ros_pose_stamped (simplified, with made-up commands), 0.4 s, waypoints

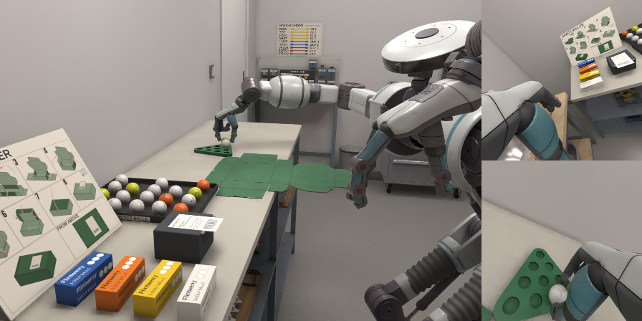R 597 -796 59, 1 0 -100, 75 -66 0, 29, tips 21 23 153, 22 93 155, 9 54 88. L 518 521 278, 0 0 -100, -100 0 0, 119, tips 21 14 152, 30 -130 154, 6 -130 154. Base. Camera 862 1070 494, -17 -95 -28, -98 17 1
right_pose: {position: {x: 0.5972, y: -0.7961, z: 0.0590}, orientation: {x: -0.910, y: -0.414, z: -0.003, w: 0.000}}
right_gripper: {position: 0.0293}
right_thumb: {thumb_x: 0.0212, thumb_y: 0.0234, thumb_z: 0.1531}
right_index: {index_x: 0.0216, index_y: 0.0925, index_z: 0.1547}
right_middle: {middle_x: 0.0090, middle_y: 0.0536, middle_z: 0.0876}
left_pose: {position: {x: 0.5175, y: 0.5209, z: 0.2776}, orientation: {x: 0.707, y: -0.707, z: 0.000, w: 0.000}}
left_gripper: {position: 0.1190}
left_thumb: {thumb_x: 0.0214, thumb_y: 0.0135, thumb_z: 0.1519}
left_index: {index_x: 0.0299, index_y: -0.1296, index_z: 0.1536}
left_middle: {middle_x: 0.0057, middle_y: -0.1301, middle_z: 0.1545}
base: {forward: 0.0000, left: 0.0000, turn_left: 0.000}

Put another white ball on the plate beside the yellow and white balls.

right_pose: {position: {x: 0.6760, y: -0.6551, z: 0.0974}, orientation: {x: -0.920, y: -0.393, z: -0.003, w: -0.001}}
right_gripper: {position: 0.0296}
right_thumb: {thumb_x: 0.0214, thumb_y: 0.0237, thumb_z: 0.1531}
right_index: {index_x: 0.0212, index_y: 0.0925, index_z: 0.1546}
right_middle: {middle_x: 0.0090, middle_y: 0.0542, middle_z: 0.0916}
left_pose: {position: {x: 0.5176, y: 0.5211, z: 0.2775}, orientation: {x: 0.707, y: -0.707, z: 0.000, w: 0.000}}
base: {forward: -0.0001, left: -0.0001, turn_left: 0.000}
